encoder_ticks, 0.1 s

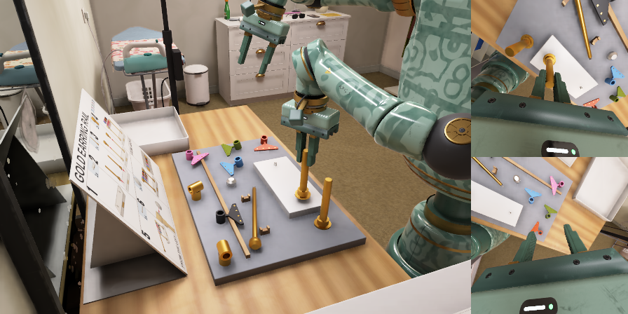R joints 56 79 -44 130 -145 115 -32, 390 -378 1131, 29 -11 -95, 60 -75 27, 55. L joints 61 -8 -73 82 101 -130 156, 372 -108 991, -1 -1 -100, 47 -88 0, 16. Torso joints 425. Base. Camera 732 465 1387, -28 -81 -51, -94 34 -2
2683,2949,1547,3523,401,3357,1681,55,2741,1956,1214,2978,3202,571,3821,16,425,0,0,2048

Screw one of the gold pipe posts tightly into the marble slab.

2683,2949,1547,3523,402,3356,1681,55,2734,1955,1213,2974,3189,579,3812,9,425,0,0,2048
